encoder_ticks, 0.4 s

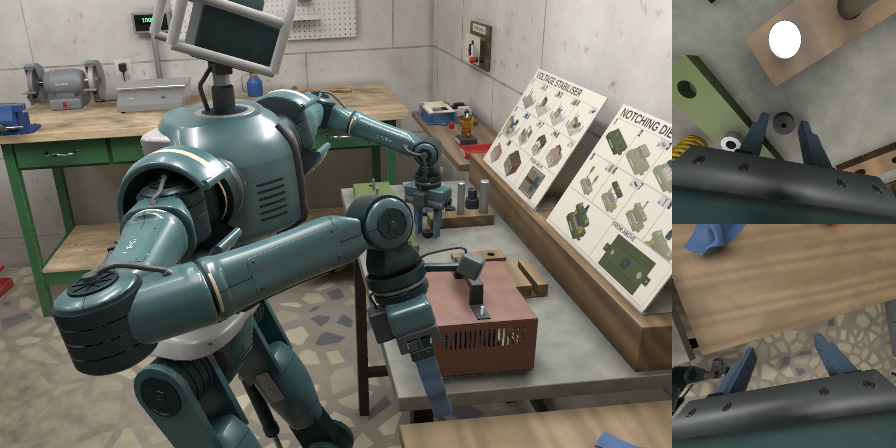R joints 95 75 -84 119 -102 89 23, 443 -354 1053, 33 -11 -94, 31 -93 21, 80. L joints 106 102 -124 106 -98 73 73, 292 526 870, 1 -1 -100, 92 -39 1, 42. Torso joints 419. Base. Camera 534 -976 1524, -28 88 -38, 96 29 -4
3123,2902,1089,3398,891,3057,2306,80,3253,3213,633,3250,931,2874,2875,42,419,0,0,2048

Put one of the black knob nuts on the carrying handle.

3123,2902,1089,3398,891,3056,2306,80,3254,3213,633,3250,932,2874,2875,20,419,0,0,2048
